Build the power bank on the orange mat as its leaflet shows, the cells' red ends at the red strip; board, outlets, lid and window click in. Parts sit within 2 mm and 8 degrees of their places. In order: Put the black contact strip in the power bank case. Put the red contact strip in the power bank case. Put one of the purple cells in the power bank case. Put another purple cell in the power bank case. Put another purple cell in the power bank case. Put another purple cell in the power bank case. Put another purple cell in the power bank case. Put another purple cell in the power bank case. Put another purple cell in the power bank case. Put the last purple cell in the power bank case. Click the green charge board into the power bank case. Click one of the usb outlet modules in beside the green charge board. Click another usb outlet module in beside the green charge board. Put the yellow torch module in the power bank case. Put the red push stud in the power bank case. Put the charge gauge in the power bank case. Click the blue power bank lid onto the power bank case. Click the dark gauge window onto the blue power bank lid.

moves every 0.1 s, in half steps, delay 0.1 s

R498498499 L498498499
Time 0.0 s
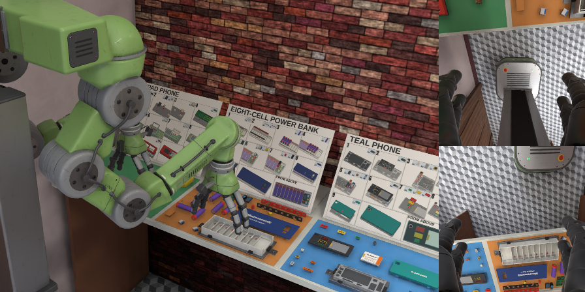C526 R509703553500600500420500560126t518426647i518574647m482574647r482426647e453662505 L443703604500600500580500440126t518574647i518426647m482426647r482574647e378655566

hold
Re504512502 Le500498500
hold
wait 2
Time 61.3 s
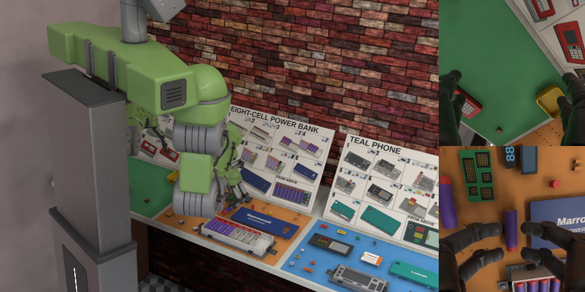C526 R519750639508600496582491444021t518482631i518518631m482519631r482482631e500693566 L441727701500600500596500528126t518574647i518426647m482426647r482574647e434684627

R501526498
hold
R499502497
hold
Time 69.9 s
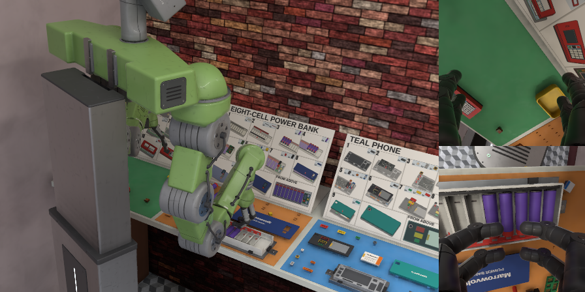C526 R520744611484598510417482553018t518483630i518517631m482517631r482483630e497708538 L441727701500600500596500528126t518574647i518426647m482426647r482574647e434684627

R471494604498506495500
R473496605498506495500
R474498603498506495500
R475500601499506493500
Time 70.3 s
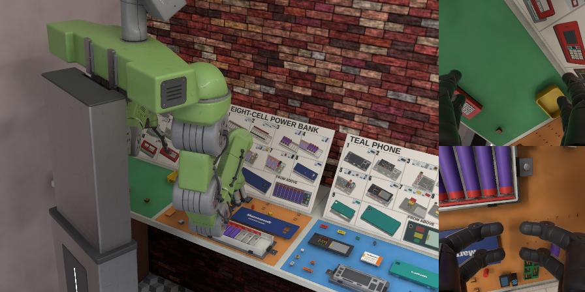C526 R514743635490599506419488557018t518483631i518517631m482517631r482483630e502705560 L441727701500600500596500528126t518574647i518426647m482426647r482574647e434684627

R475506597501506494500
R477510587500504496500
R483514572500504496500
R486516556502504496500
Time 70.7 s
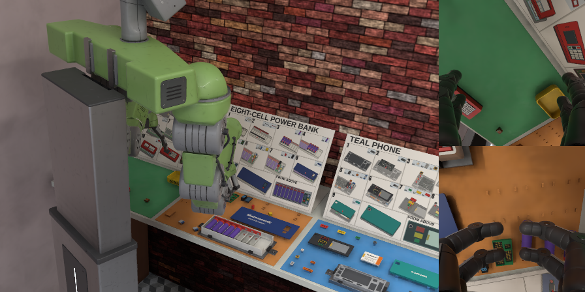C526 R510745652493600504420492559018t518483631i518517631m482517631r482483630e502701573 L441727701500600500596500528126t518574647i518426647m482426647r482574647e434684627

R490514538
R496508522503502499500
hold
hold
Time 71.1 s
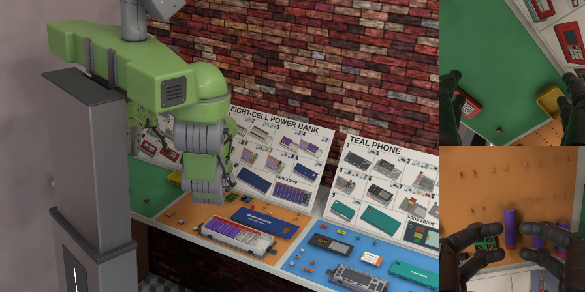C526 R508747660495600504421493561018t518483631i518517631m482517631r482483630e501697581 L441727701500600500596500528126t518574647i518426647m482426647r482574647e434684627

hold
hold
hold
hold
R499514497500500504500
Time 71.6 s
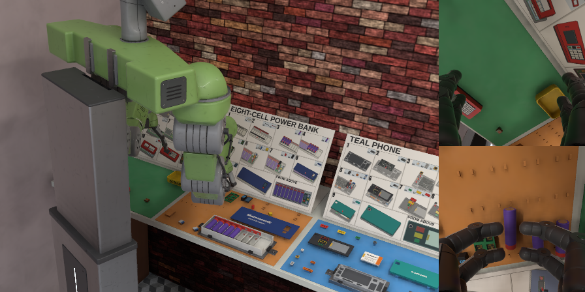C526 R508747660495600505421493561018t518483631i518517631m482517631r482483630e501697581 L441727701500600499596500528126t518574647i518426647m482426647r482574647e434684627

R499530497501502507500
R500532496501502507500
R502524496
R502514496
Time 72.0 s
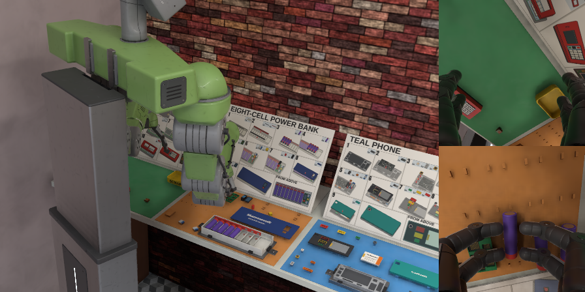C526 R508752660491599505422490562018t518483631i518517631m482517631r482483630e502698581 L441727701500600499596500528126t518574647i518426647m482426647r482574647e434684627

R499504497
hold
Rt500503500i500497500m500497500r500502500
Rt500505500i500495500m500495500r500505500
